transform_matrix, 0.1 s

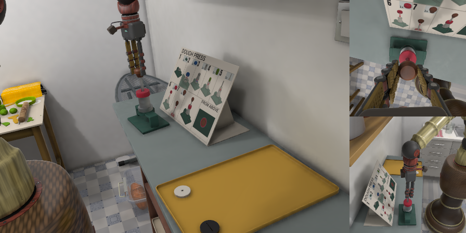R 485 524 235, 0 0 -100, 31 -95 0, 39. Camera 260 -627 574, 26 86 -43, 94 -34 -11
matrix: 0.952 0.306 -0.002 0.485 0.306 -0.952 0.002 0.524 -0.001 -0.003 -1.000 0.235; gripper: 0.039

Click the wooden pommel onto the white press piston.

matrix: 0.952 0.306 -0.002 0.486 0.307 -0.952 0.002 0.524 -0.001 -0.002 -1.000 0.231; gripper: 0.058
